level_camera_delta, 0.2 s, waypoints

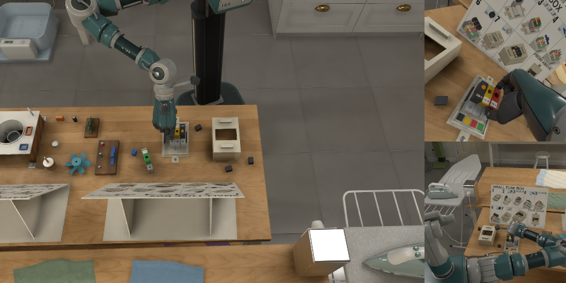R -114 1110 665, 1 100 0, 4 0 -100, 26, tips 15 17 125, 14 72 125, 6 45 63, -10 42 56, -22 42 51. Base. Camera 1172, 2 87 49, 100 -2 0

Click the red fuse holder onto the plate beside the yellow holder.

R501509501500500500485t501515498i502485497m500500500r500500500l501499500 B500500500
